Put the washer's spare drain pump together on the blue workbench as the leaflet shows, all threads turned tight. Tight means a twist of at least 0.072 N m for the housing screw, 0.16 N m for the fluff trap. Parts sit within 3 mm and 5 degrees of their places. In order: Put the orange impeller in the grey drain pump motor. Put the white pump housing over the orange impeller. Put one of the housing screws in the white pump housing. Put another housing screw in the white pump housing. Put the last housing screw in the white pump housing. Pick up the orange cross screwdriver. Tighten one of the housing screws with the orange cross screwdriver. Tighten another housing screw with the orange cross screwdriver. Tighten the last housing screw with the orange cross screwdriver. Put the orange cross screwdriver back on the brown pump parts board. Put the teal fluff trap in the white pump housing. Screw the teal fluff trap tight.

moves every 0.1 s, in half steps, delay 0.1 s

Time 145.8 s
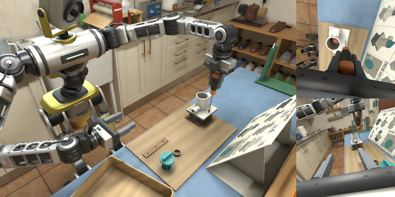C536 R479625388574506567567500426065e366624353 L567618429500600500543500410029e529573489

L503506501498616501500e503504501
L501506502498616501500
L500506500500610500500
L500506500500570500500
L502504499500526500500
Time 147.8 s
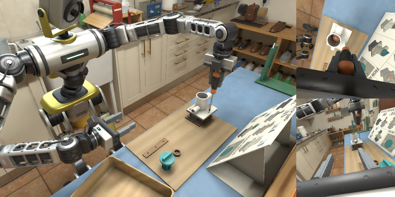C536 R479625388574506567567500426065e366624353 L567616429500600500590500457029e528572489

L500500500500384500500e498496501
L500500500500386500500
L500498500500386500500
L500500500500384500500e498494501
L500500500500384500500
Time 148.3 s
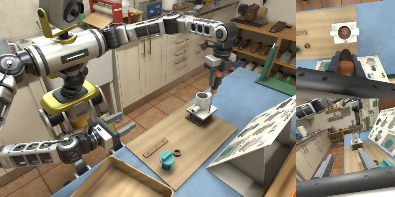C536 R479625388574506567567500426065e366624353 L567616429500600500581500558029e528571489

L499498498500386500500
L500500500500386500500e498494501
L500500500500384500500
L498498501500384500500
L500500500500384500500e496492502
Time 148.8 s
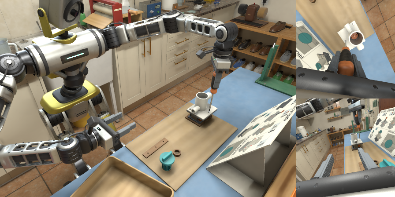C536 R479625388574506567567500426065e366624353 L567616429500600500488500599029e528570489

L500500500500386500500
L500498500499386498500
L500500500500392500500
L500508500500432500500
L500514500500482500500
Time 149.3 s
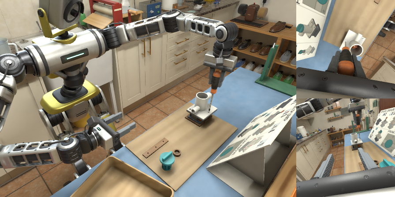C536 R479625388574506567567500426065e366624353 L567616429500600500415500552029e528569489

L500512500500542500500e500498500
L500504500500590500500
L500506500500612500500
L501506502500618500500
L501504502500618500500
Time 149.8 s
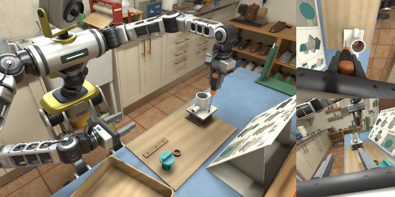C536 R479625388574506567567499426065e366624353 L567618429500600500459500591029e528570490

L502504499500616500500e500502500
L502506499500616500500
L500506500500618500500
L500504500500618500500
L503504501500618500500e501502502
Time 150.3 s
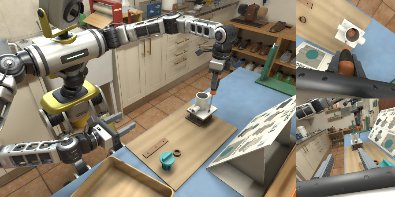C536 R479625388574506567567500426065e366624353 L567618429500600500561500579029e528571490

L503504501500618500500
L500506500500616500500
L500504500500616500500e501506502
L502504499500618500500
L503504501500618500500
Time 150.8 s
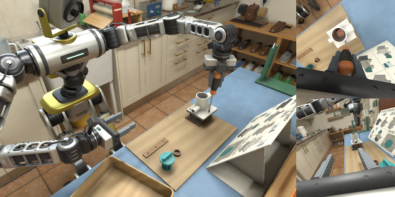C536 R479625388574506567567500426065e366624353 L567618429500600500599500484029e528572490

L500504500500616500500e501504502
L500504500500616500500
L502504499500616500500e500500500
L503504501500616500500
L501504502500618500500
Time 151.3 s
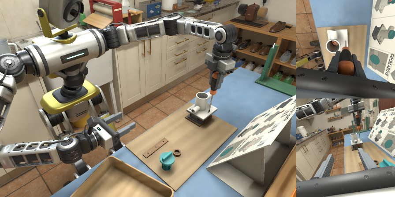C536 R479625388574506567567499426065e366624353 L567618429500600500524500403029e529573490

L500504500500618500500e501504502
L502504499501608502500
L502504499501568502500
L501504502500526500500
hold
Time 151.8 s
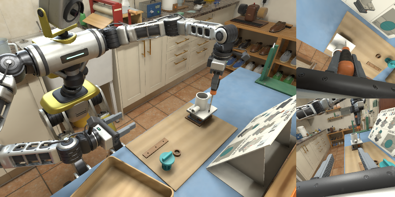C536 R479625388574506567567500426065e366624353 L567618429500600501453500412029e529574489

hold
L500496500
L500490500500492500500
L500488500500454500500
L500494500500410500500e497490499
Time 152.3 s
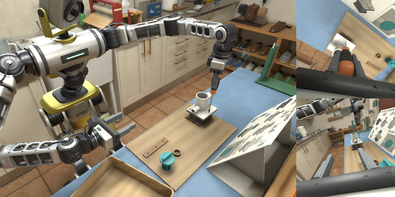C536 R479625388574506567567500426065e366624353 L567616429500600500465500406029e529574489

L500500500500388500500
L500500500500386500500
L500498500500386500500
L501498502500384500500e500496500
L500500500500384500500
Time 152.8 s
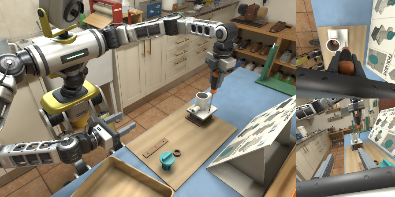C536 R479625388574506567567500426065e366624353 L567616429500600500555500417029e529573489

L500500500500386500500e498492501
L500500500500386500500
L500498500500384500500
L500500500500384500500e498494501
L500500500500384500500
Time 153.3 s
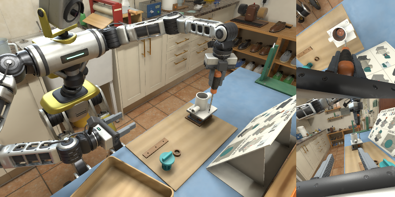C536 R479625388574506567567500426065e366624353 L567616429500600500600500509029e528572490

L499500498500384500500
L498500501500386500500e498494501
L500500500500386500500
L500498500500384500500
L500500500500384500500
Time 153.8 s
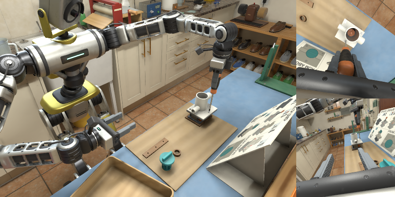C536 R479625388574506567567500426065e366624353 L567616429500600500540500591029e528570490

L500500500500384500500e498492501
L500500500500386500500
L500498500500386500500
L500500500500384500500e498494501
L500500500500392500500
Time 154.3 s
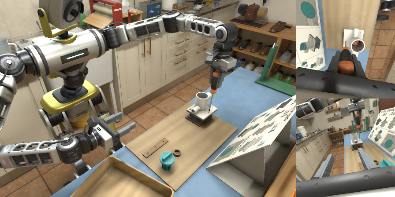C536 R479625388574506567567500426065e366624353 L567617429500600500439500579029e528569489

L500506500500432500500
L500514500500482500500
L500512500500544500500
L500504500500590500500e500502500
L500504500500612500500
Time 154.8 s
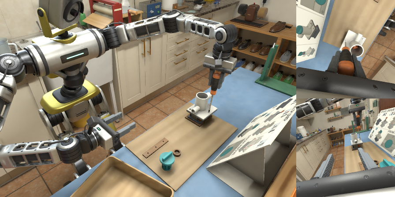C536 R479625388574506567567499426065e366624353 L567618429500600500426500567029e528570489

L500504500500616500500
L501504502500618500500
L501504502500618500500e501502502
L501504502500616500500
L500504500500616500500
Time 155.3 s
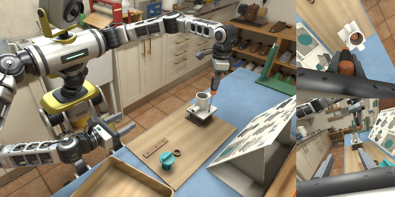C536 R479625388574506567567500426065e366624353 L567618429500600500533500594029e528571490

L502504499500618500500
L502504499500618500500e500500500
L500504500500616500500
L500504500500616500500
L503504501500618500500
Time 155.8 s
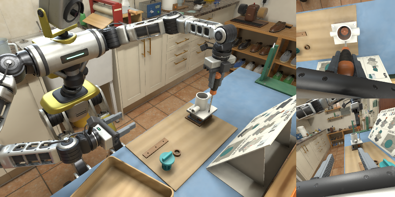C536 R479625388574506567567499426065e366624353 L567618429500600500599500517029e528572490

L503504501500618500500e501504502
L501504502500616500500
L500504500500616500500
L502504499500616500500e500504500
L502504499500618500500
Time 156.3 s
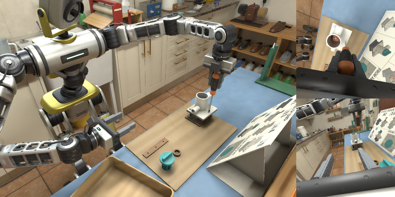C536 R479625388574506567567500426065e366624353 L567618429500600500562500421029e529573490

L500504500500618500500
L501504502500616500500e501500502
L501504502498616501500
L503504501501608502500
L502504499501570502500
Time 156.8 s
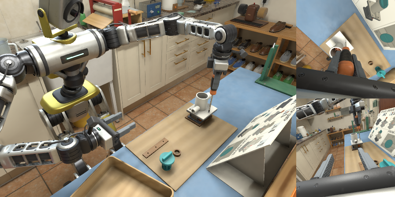C536 R479625388574506567567499426065e366624353 L567618429500600500462500407029e529574490

L500504500500526500500
hold
hold
L500496500
L500490500500492500500
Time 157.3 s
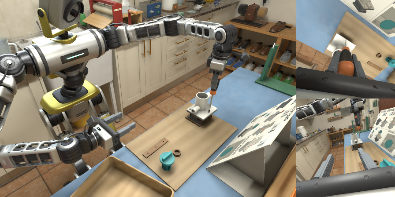C536 R479625388574506567567500426065e366624353 L567618429500600500452500412029e529574490

L500488500500454500500
L500494500500410500500e497488499
L500500500500388500500
L500500500500386500500
L500500500500386500500
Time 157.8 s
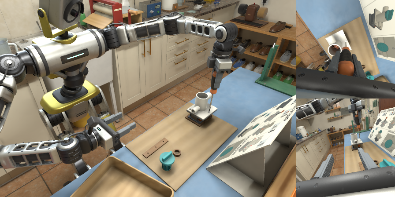C536 R479625388574506567567500426065e366624353 L567617429500600500516500401029e528572490

L500498500500384500500e498492501
L500498500500384500500
L500498500500386500500
L500502500500386500500
L500500500500384500500e498494501
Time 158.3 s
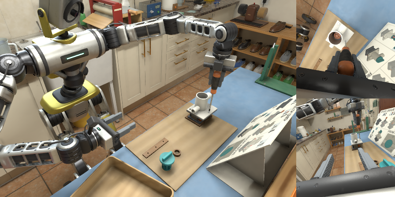C536 R479625388574506567567500426065e366624353 L567617429500600500594500466029e528572490

L500500500500384500500
L500498500500384500500
L500500500500384500500e499494498
L500500500500384500500
L500498500500386500500
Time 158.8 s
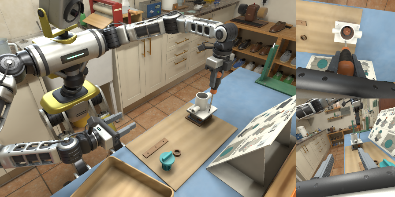C536 R479625388574506567567500426065e366624353 L567617429500600500574500567029e528571490

L500500500500386500500e498496501
L500500500500384500500
L499498498500384500500
L500498500500386500500e496492502
L500500500500386500500
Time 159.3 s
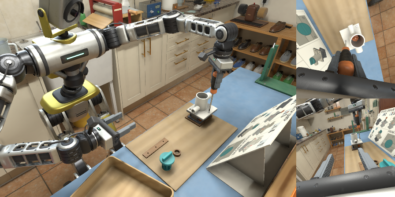C536 R479625388574506567567500426065e366624353 L567617429500600500477500597029e528570489

L500500500499384498500
L500502500500392500500
L500508500500432500500e498496501
L500512500500482500500
L498510501500542500500
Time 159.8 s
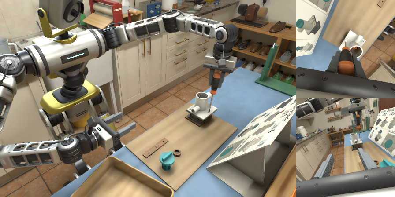C536 R479625388574506567567500426065e366624353 L567618429500600500413500550029e528569489

L500504500500588500500
L500504500500608500500
L501504502500612500500e502504504
L501504502500612500500
L502504499500612500500
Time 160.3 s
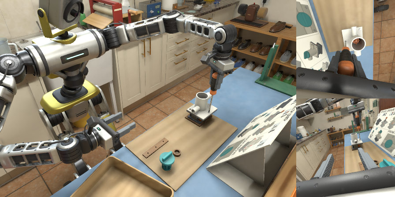C536 R479625388574506567567499426065e366624353 L567618429501600500487500599029e528570490

L502504499500612500500e502504499
L500504500500612500500
L500504500500612500500
L503504501500612500500e502506499
L503504501500612500500
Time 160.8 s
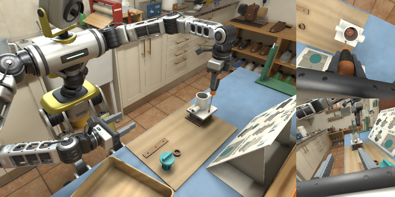C536 R479625388574506567567500426065e366624353 L567618429500600500578500562029e528572490

L500504500500614500500
L500504500500614500500e501502502
L500504500500606500500
L500504500500568500500
L502504499500528500500
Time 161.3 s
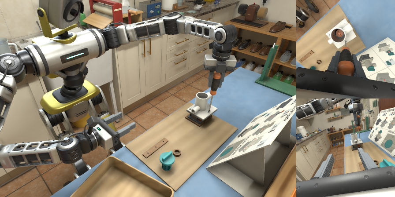C536 R479625388574506567567499426065e366624353 L567618429500600500598500479029e529572490

hold
hold
L500504500500486500500
L500502500500470500500
L500500500500472500500
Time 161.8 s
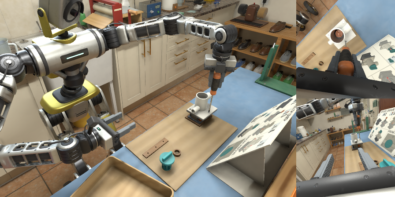C536 R479625388574506567567500426065e366624353 L567618429500600500599500487029e529573490

L500496500500480500500
L497490499500488500500
L489482496500494500500
L470480487500492500500e496486502
L446482476500486500500e495484504
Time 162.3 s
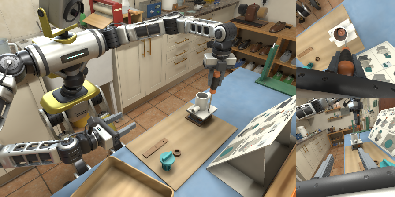C536 R479625388574506567567500426065e366624353 L564615428500600500600500499029e528571490

L421490465500478500500e497490503
L405502459500474500500e497492499
L396508454500472500500e497490488
L391510452499470503500e496490482
L391510452499470503500e496490471
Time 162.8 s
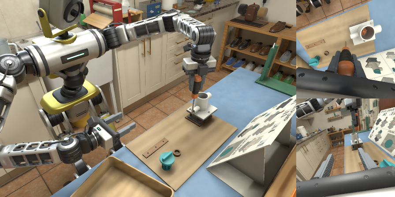C536 R479624388574506567567500426065e366624353 L539615417501600500597499523029e527568488

L394510453500470500500e494490466
L394512453500470500500e490488454
L394510453501470502500e486484449
L394510453499470503500
L394510453498470501500
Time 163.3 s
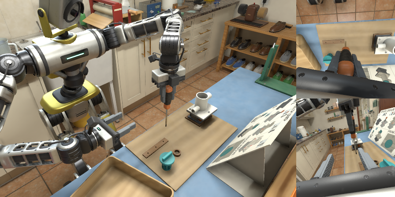C536 R479625388574506567567500426065e366624353 L510618405500600500587500549029e524565475

L394510453500472500500
L398508453500474500500
L410508455498478501500e464486435
L424506457498484501500e465490441
L441504461500492500500e466492449
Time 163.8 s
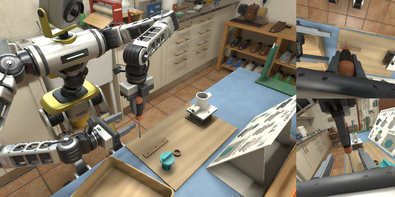C536 R479625388574506567567500426065e366624353 L486621394500600500576500566029e518562460

L456502465500496500500
L472500475
R500500500500500500460 L485500485
R500500500500500500460 L494500492
R500500500500500500460
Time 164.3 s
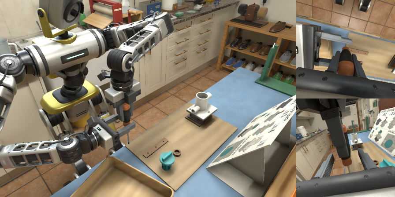C536 R479625388574506567567500426033e366624353 L477621386500600500574500568029e511561450

R500500500500500500467
hold
hold
L500500500500500500526
hold
hold
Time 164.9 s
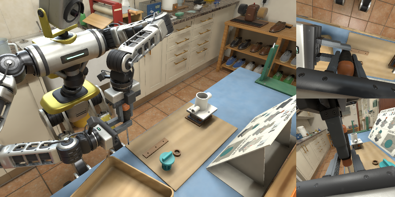C536 R479625388574506567567500426029e366624353 L477621386500600500574500568046e511561450

hold
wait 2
L500492500
L500482500
L500462500
L501442502
